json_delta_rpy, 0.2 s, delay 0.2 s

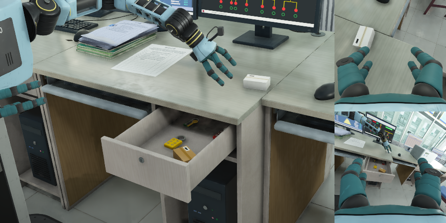R 388 -105 399, 18 98 -7, 92 -14 36, 112, tips 19 -66 131, 19 66 131, -19 66 131, -19 -66 131. L 525 556 226, 62 25 -74, 38 -93 1, 86, tips 19 51 131, 19 -51 131, -19 -51 131, -19 51 132. Camera 1237 -691 841, -54 70 -46, 81 58 -7

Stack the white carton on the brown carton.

{"left": {"position": {"x": 3.8, "y": 31.1, "z": 0.7}, "rotation": {"roll": -0.1, "pitch": -0.6, "yaw": -3.6}}}
